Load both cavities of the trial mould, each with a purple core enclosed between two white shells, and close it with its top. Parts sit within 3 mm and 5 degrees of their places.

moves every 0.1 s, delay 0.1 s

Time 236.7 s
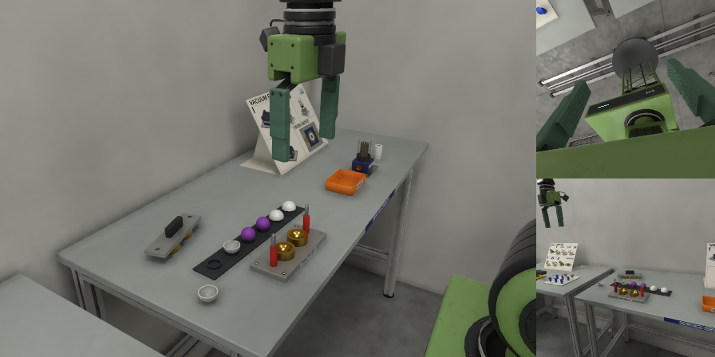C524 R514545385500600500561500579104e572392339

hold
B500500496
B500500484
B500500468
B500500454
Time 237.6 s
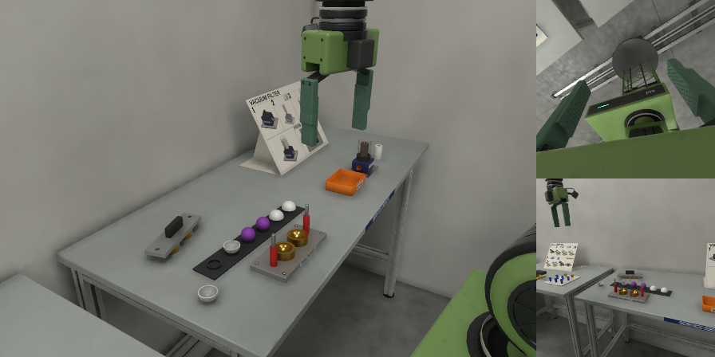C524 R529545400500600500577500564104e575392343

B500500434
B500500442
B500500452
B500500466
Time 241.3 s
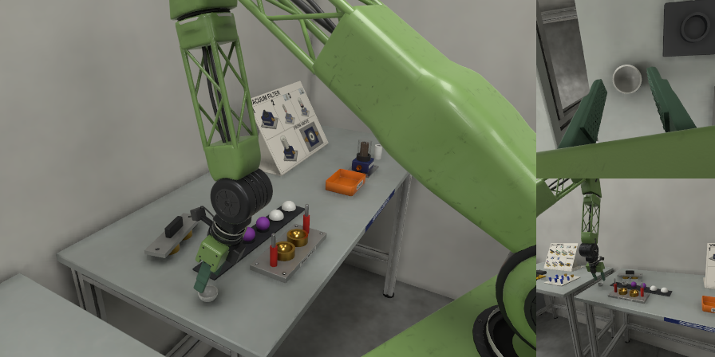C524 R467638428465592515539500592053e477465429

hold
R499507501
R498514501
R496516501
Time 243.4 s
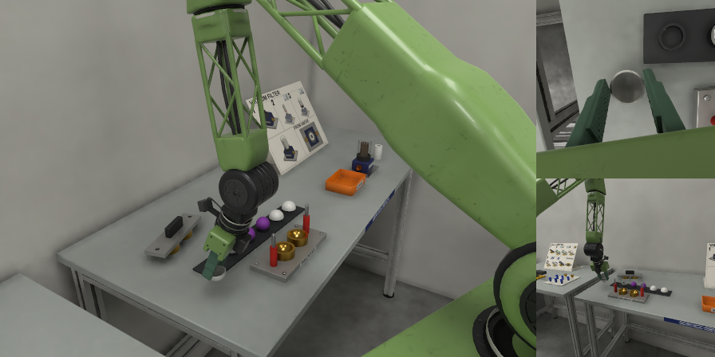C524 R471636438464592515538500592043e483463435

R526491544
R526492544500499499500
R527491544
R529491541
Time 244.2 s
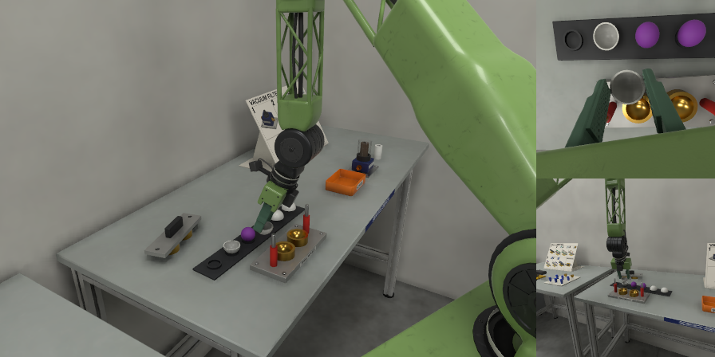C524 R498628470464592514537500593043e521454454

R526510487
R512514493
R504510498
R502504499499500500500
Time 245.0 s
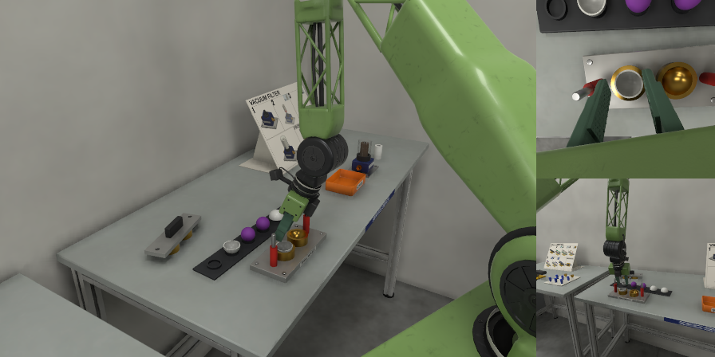C524 R507632466464592514537500593041e528458462

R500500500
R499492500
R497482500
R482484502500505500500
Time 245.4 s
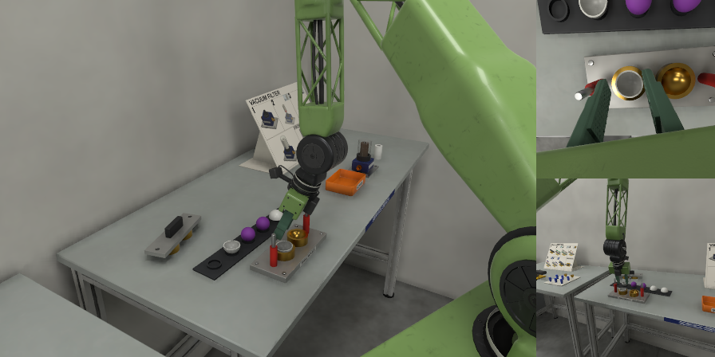C524 R507630466464592514537500593041e528457461

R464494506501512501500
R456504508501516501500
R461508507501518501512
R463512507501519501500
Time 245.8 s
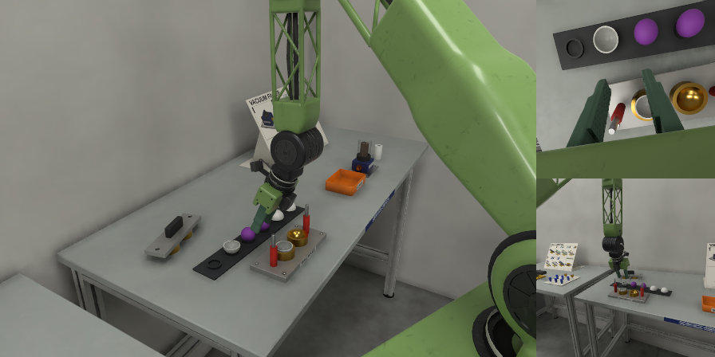C524 R493628468466592521553500585042e518454453

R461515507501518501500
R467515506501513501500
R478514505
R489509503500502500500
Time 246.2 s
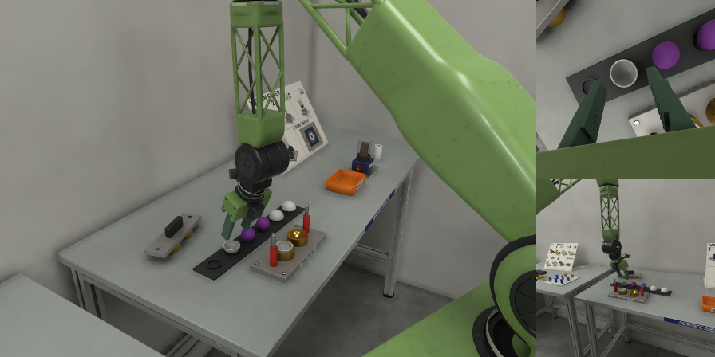C524 R477635471471591529570500571053e500462448

hold
R500500500
hold
hold
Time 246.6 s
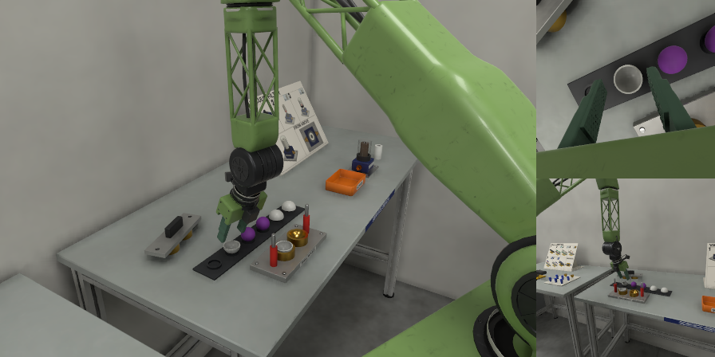C524 R476636471471591529571500570053e499463448

hold
R499507501
R497515502
R497517503
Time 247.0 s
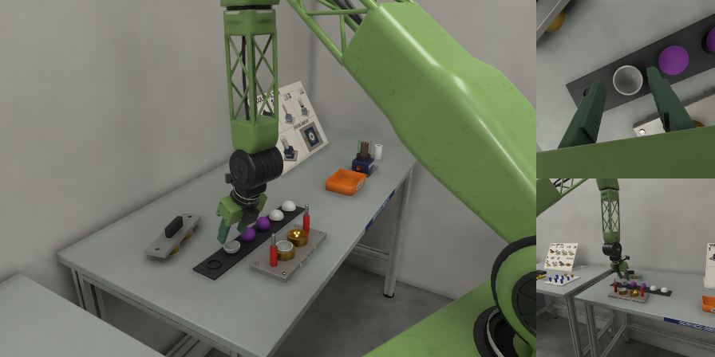C524 R476638472471591529571500570053e498464448

R498514502
R498509502
R498505501
hold
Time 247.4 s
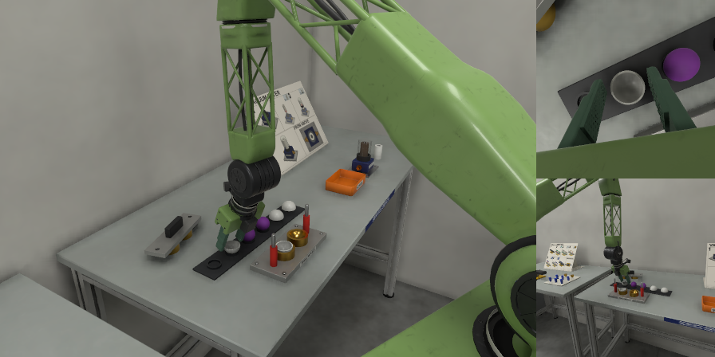C524 R475643473471591529571500570053e495470451

hold
R500501501500499500488
hold
R500500500
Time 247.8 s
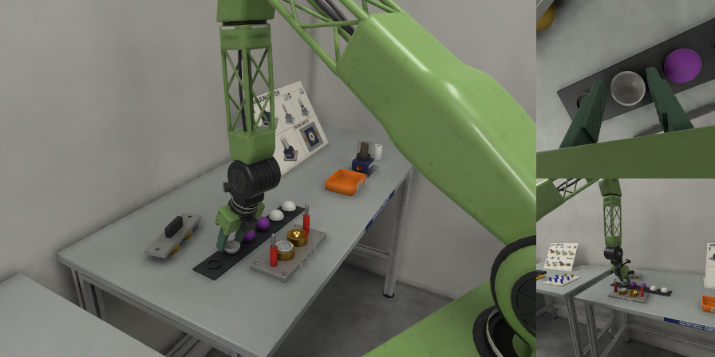C524 R475644473471591529570500571046e495470452

hold
hold
hold
R501492500
R504483501
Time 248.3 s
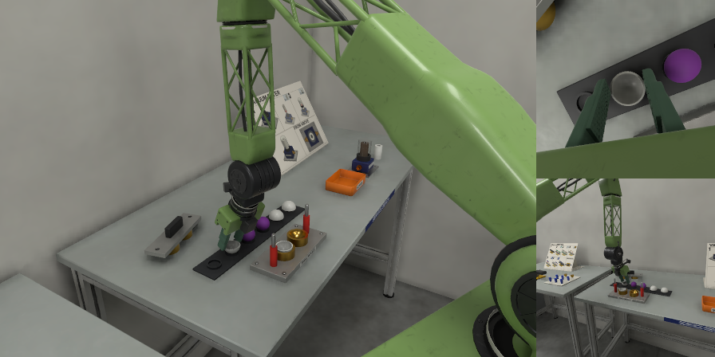C524 R475644473471591529570500571043e495470452

R517478503
R531478507500499500500
R542483509500498500500
R546487510500498500500
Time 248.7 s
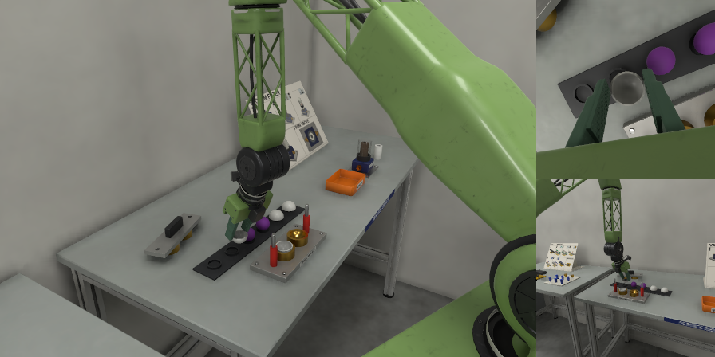C524 R484634475471591529570500572043e508460453

R547492510500497500500
R547494511500497500500
R547496510500497500500
R543498510
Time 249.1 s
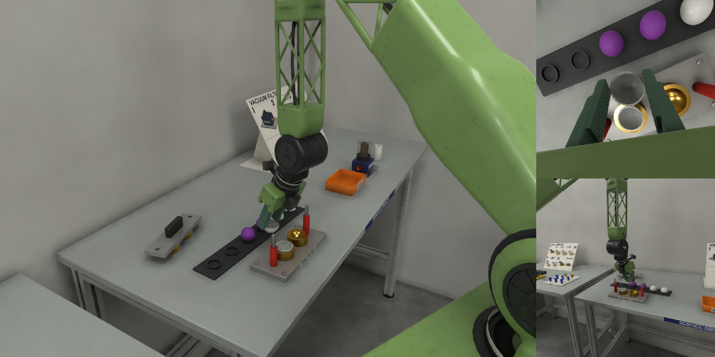C524 R502631479469591528567500574043e523458459

R532502507
R520505504
R509504502
hold
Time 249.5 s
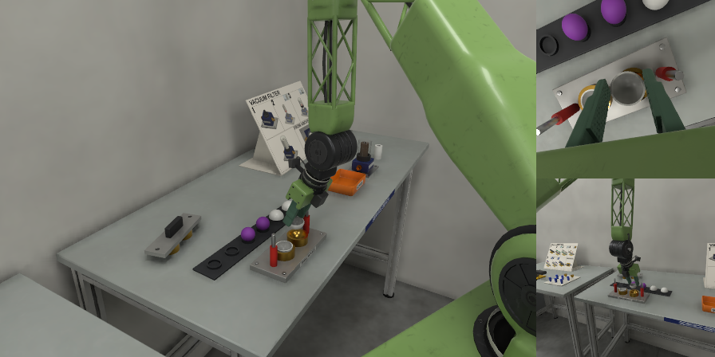C524 R516632482469591527566500575043e536458465

hold
hold
R499509500
R499517500
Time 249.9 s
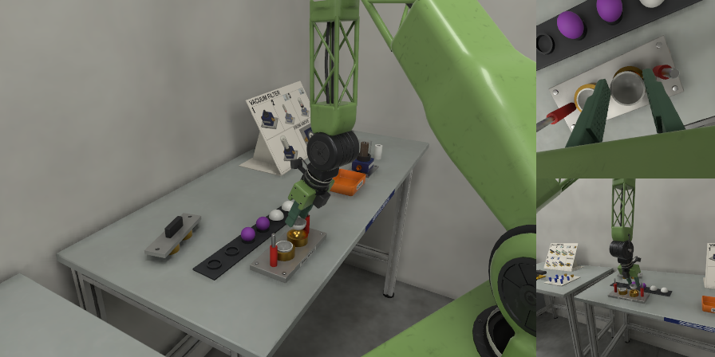C524 R517632482469591527566500575043e536459465

R499520501500499500500
R500516500
R500509500
R500505500
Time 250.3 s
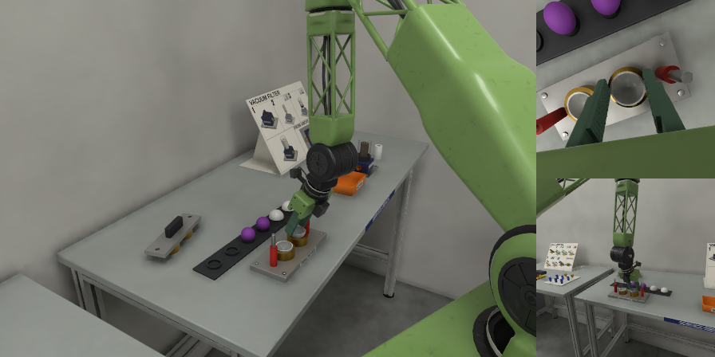C524 R517639482469591527565500576043e535466470

hold
R500501500
hold
hold
R500500500500500500506
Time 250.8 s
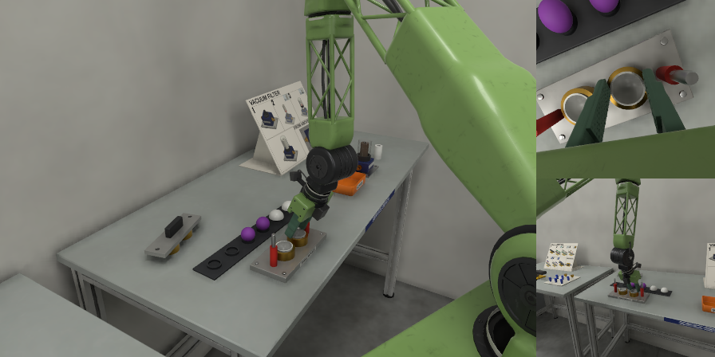C524 R517640482469591527565500576043e534467471

hold
hold
R500499500
hold
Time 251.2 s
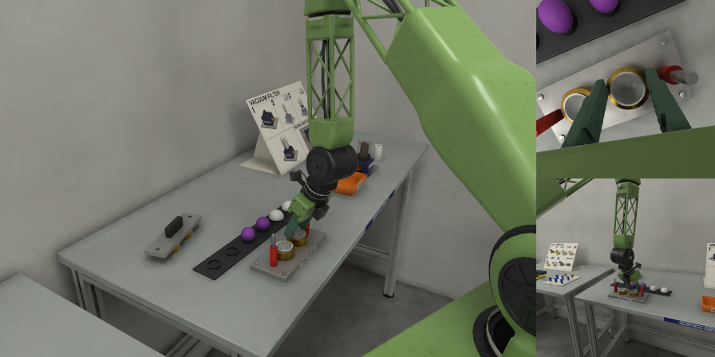C524 R517640482469591527565500576049e534467471

hold
hold
R500492500
R497484500
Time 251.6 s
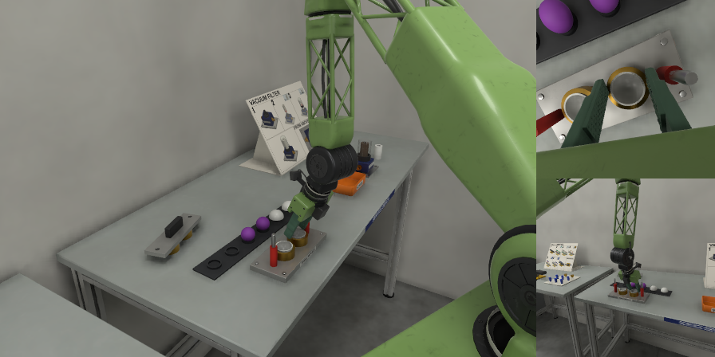C524 R517640482469591527565500576049e534467471

R483481501500499500500
R468483503500498500500
R457490504500496500500
R454497505500494501500
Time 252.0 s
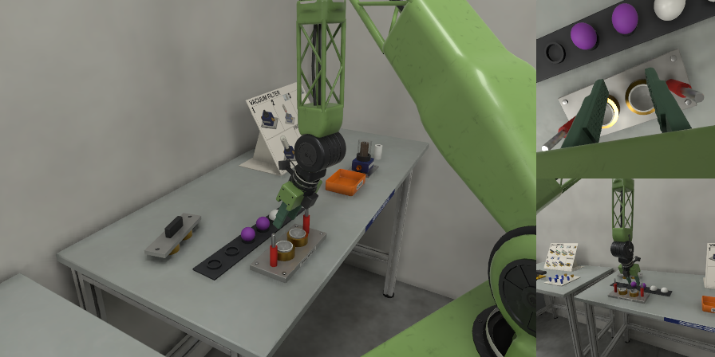C524 R507632483468591526563500577049e531460464

R454503506500494501500
R457505505500496500500
R469507503500498500500
R481508503
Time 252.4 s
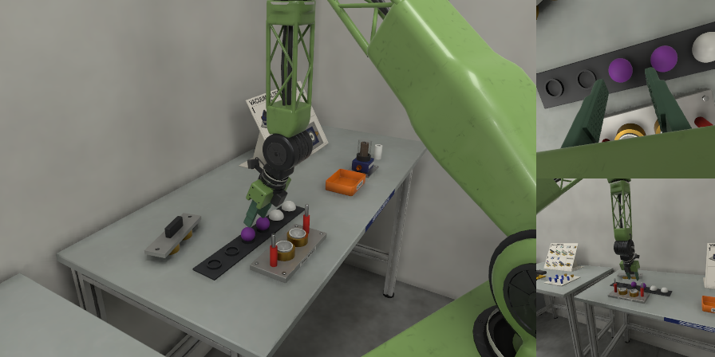C524 R488633485466591524558500582049e518461459

R493506502
hold
hold
hold
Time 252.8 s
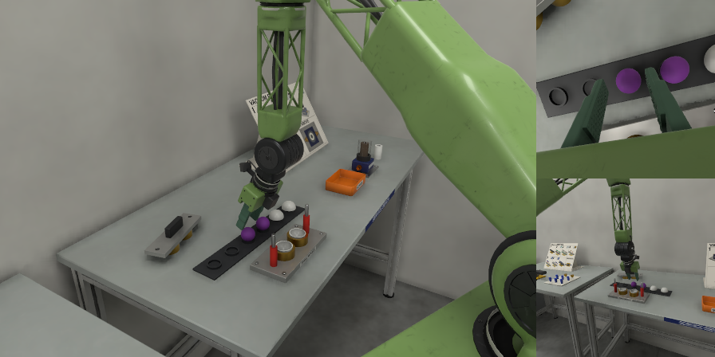C524 R485636486466591524558500582049e514463459

R499507501
R497515501
R496517502
R497514502
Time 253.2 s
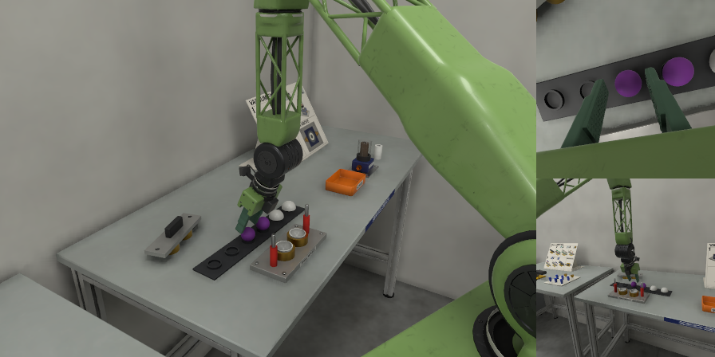C524 R485640486466591524558500582049e513466460

R499508502
R499505501
hold
hold
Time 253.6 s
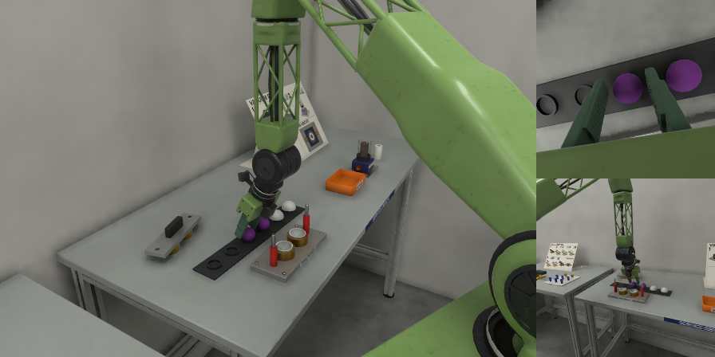C524 R484643486466591524558500582049e511470462

R500500500500500500487
hold
hold
hold
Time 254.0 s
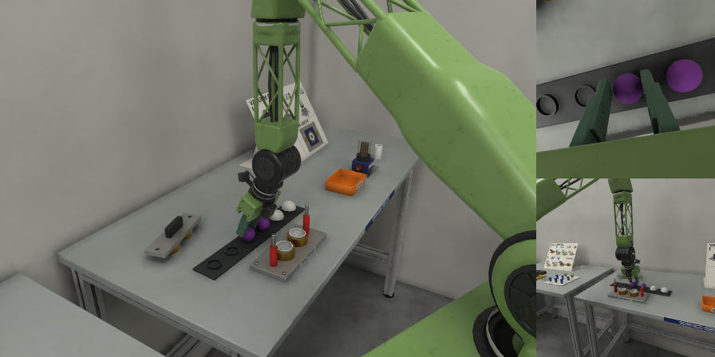C524 R484643486466591524558500582037e511470462

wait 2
R500492500
R502483498500499500500
R512476489501497500500
R522475481500494500500
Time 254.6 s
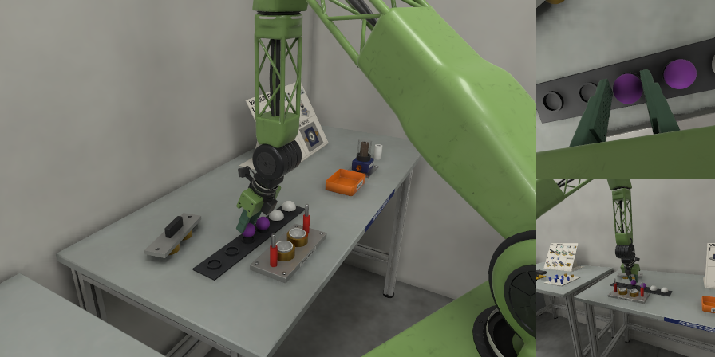C524 R485638486465591524557500582037e512467461

R530480473500490500500
R533486469500487500500
R534492469500487500500
R532495471499489500500
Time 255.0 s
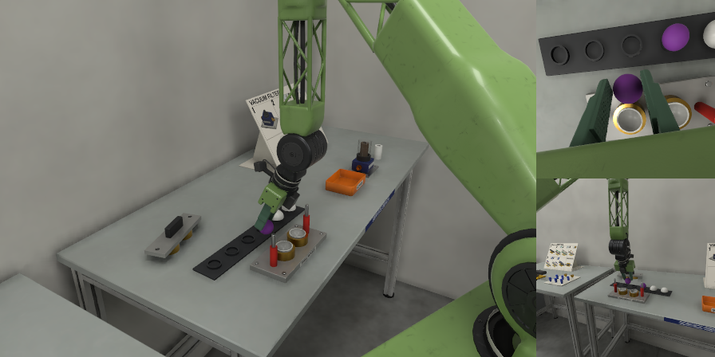C524 R498630474462591519543499590037e522458458

R524500478499493500500
R514504487
R506505494
hold
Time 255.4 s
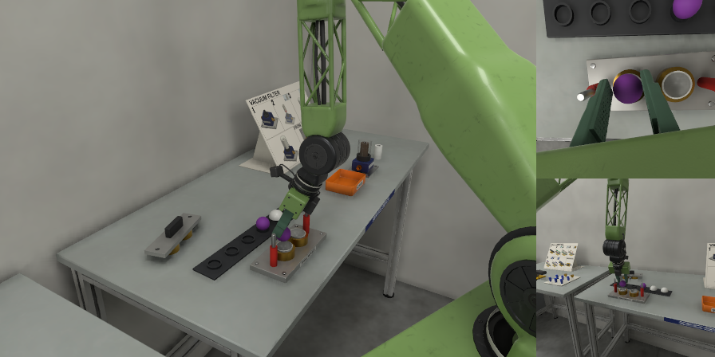C524 R507631466461591515536500593037e529457461

hold
hold
R501508500
R501516500
R500518501
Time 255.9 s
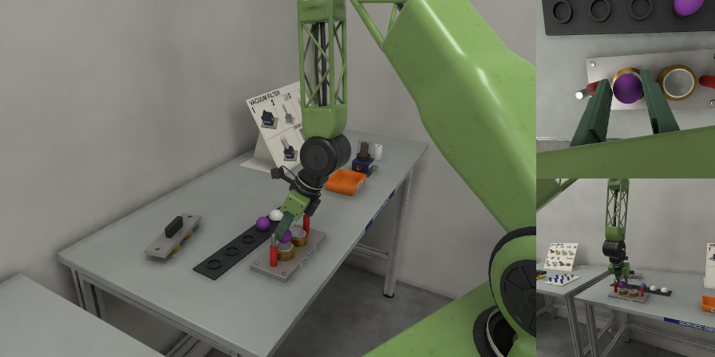C524 R507632465461591515535500593037e529459463

R500515500
R500509500
R500505500
hold
